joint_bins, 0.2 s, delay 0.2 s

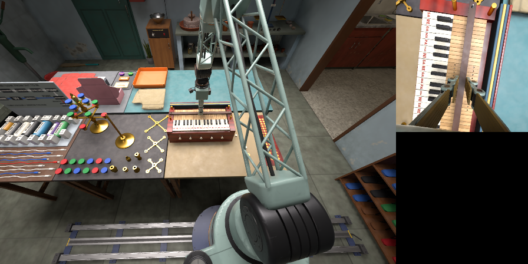R joints 5 55 103 3 21 -82, 805 -55 181, 1 2 -100, 97 -26 0, 21. Torso joints 341. Base. Camera 50 189 1000, 56 -17 -81, -28 -96 0

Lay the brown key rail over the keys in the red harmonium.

128 128 128 128 128 128 15 128 128 128 128
